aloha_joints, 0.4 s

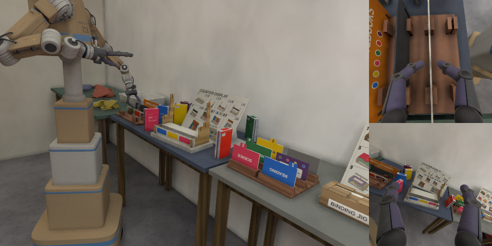R joints -43 26 45 139 -48 10 116, 306 -307 437, 81 55 -20, 58 -74 35, 126, tips 0 -74 146, 0 74 147. L joints 20 48 -57 66 -33 8 113, 341 325 73, 29 -50 -82, -86 -50 0, 26, tips 0 21 146, 0 -21 146. Torso joints 737. Base. Camera 428 -1599 506, 14 95 -28, 99 -13 5
[0.345, 0.843, -0.991, 1.149, -0.579, 0.146, 1.965, 0.20, 0.000, 0.021, 0.146, 0.000, -0.021, 0.146, -0.751, 0.454, 0.781, 2.423, -0.840, 0.178, 2.020, 1.00, 0.000, -0.074, 0.146, 0.000, 0.074, 0.147, 0.737, 0.000, 0.000, 0.000]

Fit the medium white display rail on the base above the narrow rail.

[0.391, 0.711, -1.030, 0.956, -0.560, 0.178, 1.902, 0.20, 0.000, 0.021, 0.146, 0.000, -0.021, 0.147, -0.752, 0.453, 0.782, 2.423, -0.840, 0.180, 2.019, 1.00, 0.000, -0.074, 0.146, 0.000, 0.074, 0.147, 0.737, 0.000, 0.000, 0.000]
